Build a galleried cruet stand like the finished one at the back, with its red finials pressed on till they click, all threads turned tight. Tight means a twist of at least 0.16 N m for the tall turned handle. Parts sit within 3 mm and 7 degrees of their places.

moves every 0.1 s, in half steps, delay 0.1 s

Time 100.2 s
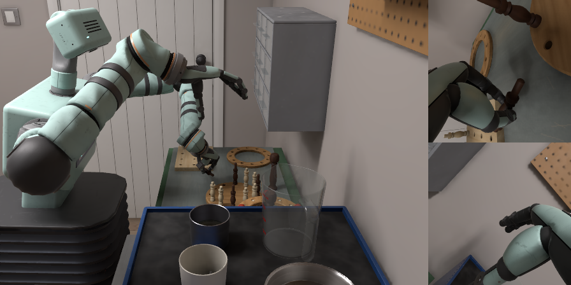C523 R506564457542590508589457517080t513490603i518589604m503590605e434567391 L494658571477592532420500440004t513473604i513450605m505463556e472588610

L497480501500500500500m500500498
L497492501
hold
Lt501487496m500500498
L498496499498500499500
L498494495487506498500
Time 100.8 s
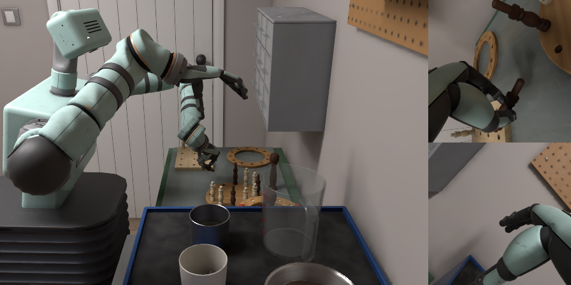C523 R506564457542590508588457517080t513490603i518589604m503590605e434567391 L494656570477592532420500440004t513473604i513450605m505463554e472585609

L499492488477512498500
L500490487471514495500
L500488487470516494500
L501488485467516495500
L502490483467516495500
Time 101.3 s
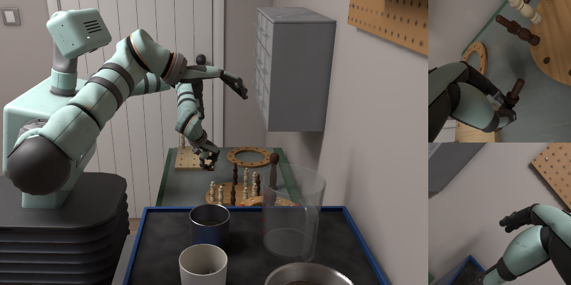C523 R506564457542590508588457517080t513490603i518589604m503590605e434567391 L495654566482598512413490452004t513473604i513450605m505463553e464589621

L502490483467516495500
L501490485467516495500
L499490484467516495500
L502490483467516495500
L502490483467518495500
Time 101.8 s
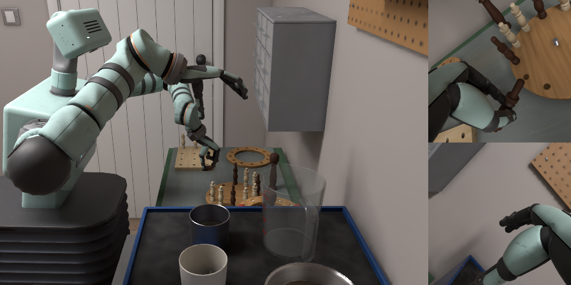C523 R506564457542590508588457517080t513490603i518589604m503590605e434567391 L496652560485597483406481471004t513473604i513450605m505463553e454593632

L502490483465516494500
L502490483465516494500
L502490483467516495500
L502492483467516495500
L502492483467516495500
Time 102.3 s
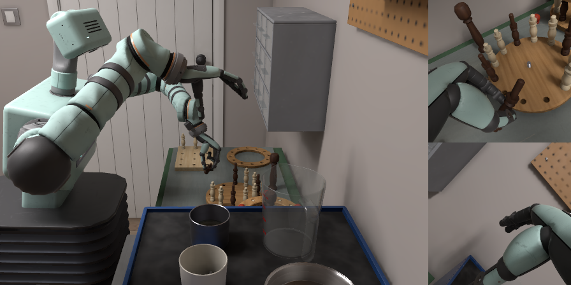C523 R506564457542590508588457517080t513490603i518589604m503590605e434567391 L497650555484588456402479493004t513473604i513450605m505463553e445596638

L502492483467516495500
L501492480464516496500
L502492481464516496500
L502492481467518495500
L501492480467518495500
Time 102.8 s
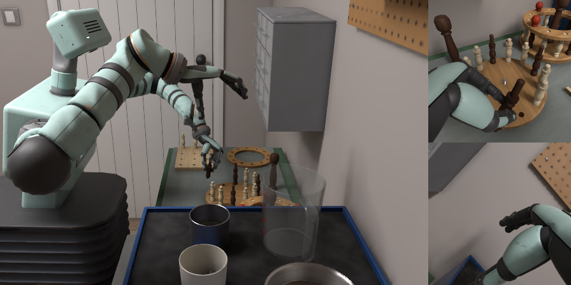C523 R506564457542590508588457517080t513490603i518589604m503590605e434567391 L497648549478571433402484515004t513473604i513450605m505463553e441600641

L502494481467516495500
L504496482467516495500
L502496481468516493500
L502502483470514494500
L501512485473514496500
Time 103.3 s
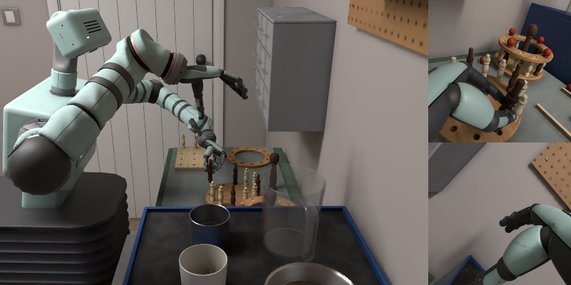C523 R506564457542590508588457517080t513490603i518589604m503590605e434567391 L498647543469549419406495533004t513473604i513450605m505463553e439616638

L499524488482508496500
L498532495
L497522496
hold
hold
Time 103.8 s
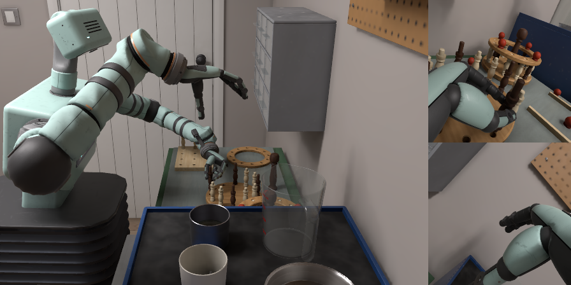C523 R506564457542590508588457517080t513490603i518589604m503590605e434567391 L499653541466541415407501538004t513473604i513450605m505463553e436627634

hold
L497498501
L499504502501500503500
L500506500
L498506499
L497506501
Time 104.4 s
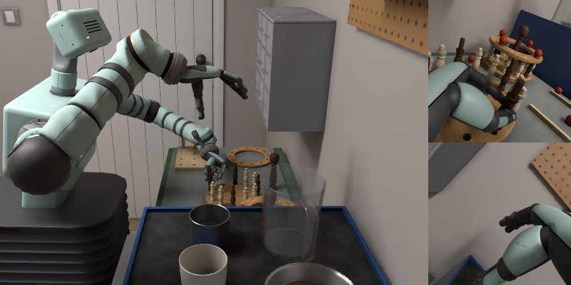C523 R506564457542590508588457517080t513490603i518589604m503590605e434567391 L499654541465541415407499538004t513473604i513450605m505463553e436627634

L497504501
L498504499
L498504499
L498506499
L498506499
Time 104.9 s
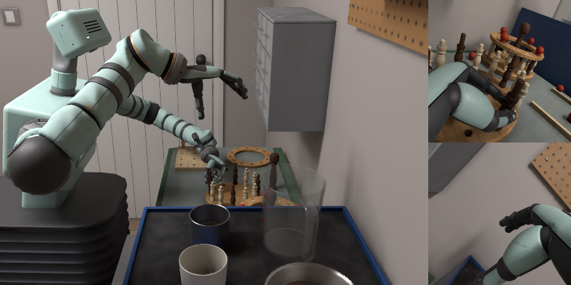C523 R506564457542590508588457517080t513490603i518589604m503590605e434567391 L499656541465541415407499538004t513473604i513450605m505463553e436629633

hold
hold
L497498501
hold
hold
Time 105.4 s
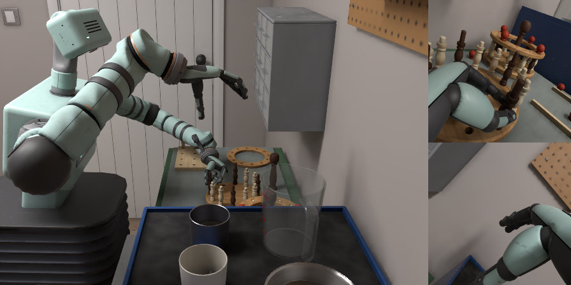C523 R506564457542590508588457517080t513490603i518589604m503590605e434567391 L499658541465541415407499538004t513473604i513450605m505463553e436629633

Lt501493498i501506498
Lt501500500i500501500
Lt500501500i500499500
Lt500502500i500499500
Lt500502500i500498500
